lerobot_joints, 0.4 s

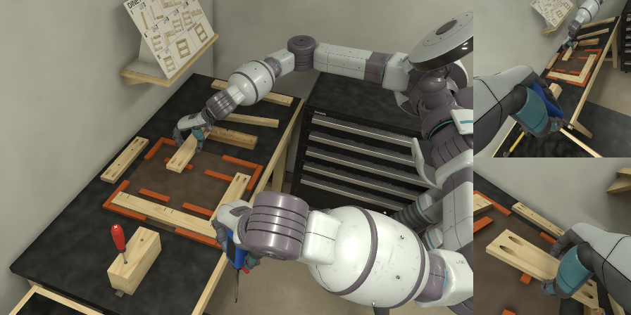R joints 111 29 -93 84 46 -73 79, 911 -85 96, 5 -1 -100, 96 -27 5, 52, tips 22 21 153, 30 93 154, 6 93 154. L joints 150 75 -95 68 120 -96 -51, 641 652 468, 0 -1 -100, -62 79 -1, 35, tips 24 -31 153, 29 -87 155, 5 -86 154. Torso joints 444. Base. Camera 613 1142 1154, 7 -74 -66, -99 -11 3
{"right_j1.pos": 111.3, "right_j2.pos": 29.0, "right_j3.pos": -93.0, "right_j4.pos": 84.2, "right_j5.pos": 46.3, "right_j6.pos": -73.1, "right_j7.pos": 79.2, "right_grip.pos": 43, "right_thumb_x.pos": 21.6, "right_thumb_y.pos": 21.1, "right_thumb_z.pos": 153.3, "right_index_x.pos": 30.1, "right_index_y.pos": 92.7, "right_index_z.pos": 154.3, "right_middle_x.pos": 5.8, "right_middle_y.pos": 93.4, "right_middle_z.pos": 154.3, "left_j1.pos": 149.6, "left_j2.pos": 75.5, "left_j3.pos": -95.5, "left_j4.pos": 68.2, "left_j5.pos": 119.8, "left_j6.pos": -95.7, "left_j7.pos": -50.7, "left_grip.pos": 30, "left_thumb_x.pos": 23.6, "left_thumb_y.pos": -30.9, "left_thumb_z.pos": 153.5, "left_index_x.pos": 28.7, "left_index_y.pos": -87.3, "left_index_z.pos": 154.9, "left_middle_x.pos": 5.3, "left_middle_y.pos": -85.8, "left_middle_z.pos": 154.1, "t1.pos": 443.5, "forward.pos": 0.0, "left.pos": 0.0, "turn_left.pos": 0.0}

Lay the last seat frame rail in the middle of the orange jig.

{"right_j1.pos": 111.0, "right_j2.pos": 18.4, "right_j3.pos": -92.9, "right_j4.pos": 79.1, "right_j5.pos": 47.7, "right_j6.pos": -77.3, "right_j7.pos": 82.9, "right_grip.pos": 31, "right_thumb_x.pos": 24.5, "right_thumb_y.pos": 56.7, "right_thumb_z.pos": 144.2, "right_index_x.pos": 29.8, "right_index_y.pos": 69.2, "right_index_z.pos": 148.4, "right_middle_x.pos": 6.1, "right_middle_y.pos": 80.0, "right_middle_z.pos": 150.3, "left_j1.pos": 149.8, "left_j2.pos": 75.4, "left_j3.pos": -95.4, "left_j4.pos": 68.3, "left_j5.pos": 119.7, "left_j6.pos": -95.8, "left_j7.pos": -50.5, "left_grip.pos": 17, "left_thumb_x.pos": 24.7, "left_thumb_y.pos": -66.1, "left_thumb_z.pos": 142.1, "left_index_x.pos": 29.4, "left_index_y.pos": -63.2, "left_index_z.pos": 147.8, "left_middle_x.pos": 5.9, "left_middle_y.pos": -74.0, "left_middle_z.pos": 150.5, "t1.pos": 443.3, "forward.pos": 0.0, "left.pos": -0.1, "turn_left.pos": 0.0}
